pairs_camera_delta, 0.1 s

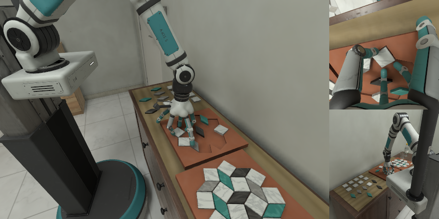R 63 86 689, -2 86 51, 73 -33 60, 52, tips 0 -34 147, 100 -33 139, 20 27 147, -20 27 147, -100 -33 139. Base. Camera 1315, -6 -82 -57

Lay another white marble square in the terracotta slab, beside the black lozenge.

position x=+1 y=-14 z=-3 rotation rx=+0.0 ry=+0.2 rz=+0.2 grip=+7 thumb thumb_x=+0 thumb_y=-3 thumb_z=-1 index index_x=+9 index_y=-2 index_z=-6 middle middle_x=+2 middle_y=+3 middle_z=+0 ring ring_x=-2 ring_y=+3 ring_z=+0 little little_x=-10 little_y=-3 little_z=-7 | base forward=+0 left=+0 turn_left=+0.0
